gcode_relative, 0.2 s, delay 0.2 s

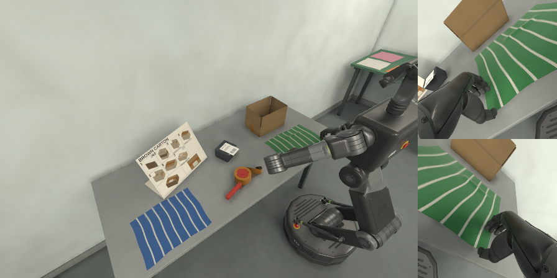R 284 -165 827, 2 0 -100, 100 1 2, 45, tips 15 17 125, 21 77 125, 4 77 125, -12 78 122, -28 79 109. L 278 163 826, 2 0 -100, -100 -1 -2, 45, tips 15 -17 124, 21 -77 125, 4 -77 125, -12 -77 122, -28 -79 109. Base. Camera -254 1032 1876, 67 -33 -67, -50 -86 -8

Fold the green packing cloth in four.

T1 G91 G1 X-0.1 Y-0.3 Z-3.2 A0.0 B0.0 C0.0 S44.8
T2 G91 G1 X-0.1 Y0.1 Z-3.2 A0.0 B0.0 C0.0 S44.5
